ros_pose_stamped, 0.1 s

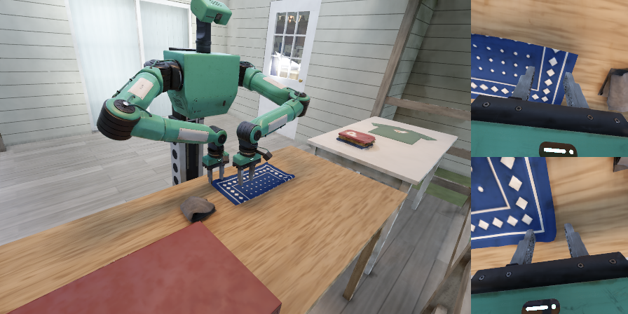R 378 -145 843, -1 5 -100, -4 -100 -5, 47. L 523 -103 897, -1 5 -100, -2 -100 -5, 46. Base. Camera 1084 -690 1391, -66 61 -44, 65 75 7
right_pose: {position: {x: 0.3782, y: -0.1445, z: 0.8432}, orientation: {x: -0.999, y: 0.019, z: 0.005, w: 0.027}}
right_gripper: {position: 0.0470}
left_pose: {position: {x: 0.5230, y: -0.1031, z: 0.8972}, orientation: {x: -1.000, y: 0.012, z: 0.004, w: 0.025}}
left_gripper: {position: 0.0461}
base: {forward: 0.0000, left: 0.0000, turn_left: 0.000}

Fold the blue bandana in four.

right_pose: {position: {x: 0.3783, y: -0.1444, z: 0.8439}, orientation: {x: -0.999, y: 0.019, z: 0.005, w: 0.027}}
left_pose: {position: {x: 0.5148, y: -0.1366, z: 0.8591}, orientation: {x: -0.999, y: 0.015, z: 0.004, w: 0.029}}
